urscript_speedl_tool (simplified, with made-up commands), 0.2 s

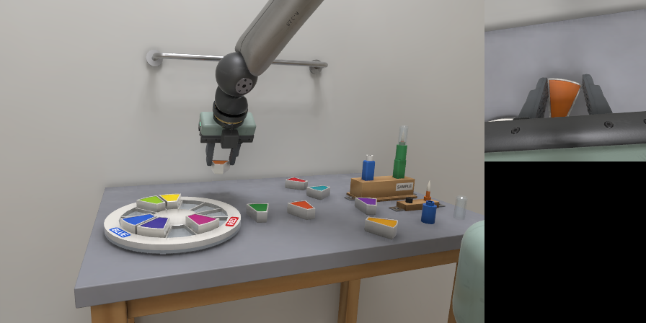R -46 140 750, -16 81 57, 97 0 26, 42. Camera 1009, 0 19 98, 100 -2 0

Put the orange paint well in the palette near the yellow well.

speedl(in_tool([-0.169, -0.069, -0.103, -0.73, 0.00, 1.02]), a=5)
rq_move(180)
